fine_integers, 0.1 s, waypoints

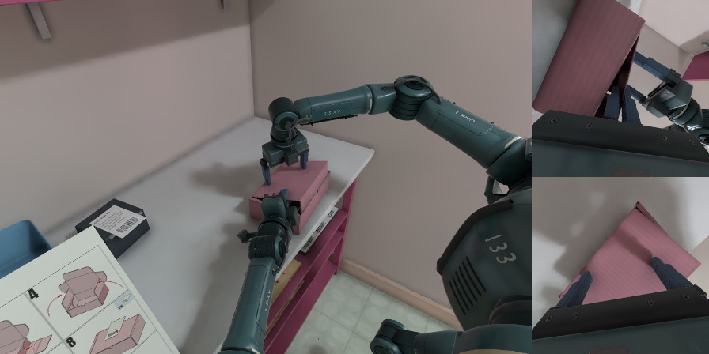R 577 -155 881, 11 -24 -96, -46 -87 17, 105. L 526 -74 873, 40 -91 -11, 29 2 96, 7. Base. Camera 203 421 1359, 50 -64 -58, -80 -60 -2
57687,-15464,88107,28391,-6822,2402,10539,52558,-7405,87309,15802,5687,1025,700,0,0,0

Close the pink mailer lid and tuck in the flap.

57674,-15434,87425,28393,-6753,2409,10650,52490,-7376,87086,15836,5777,918,1982,-8,21,0
